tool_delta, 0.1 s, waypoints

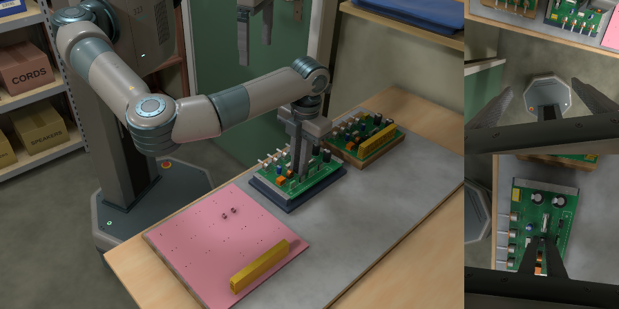R 153 691 783, 0 100 0, 64 0 -76, 17. L 52 488 1034, 0 100 0, -47 0 -88, 128. Base. Camera 753, -2 64 77, 100 2 0

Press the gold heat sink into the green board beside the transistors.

R500500480500500502500 L500500500500500500500 B501500500
